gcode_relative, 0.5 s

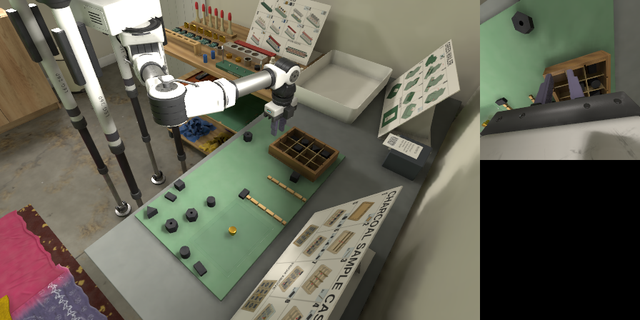R 690 138 894, 1 0 -100, 26 97 0, 28. Base. Camera 995 -563 1526, -38 58 -72, 82 56 2

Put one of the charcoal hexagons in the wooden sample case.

G91 G1 X-84.5 Y-19.5 Z-12.9 A-0.1 B0.0 C-5.2 S27.6
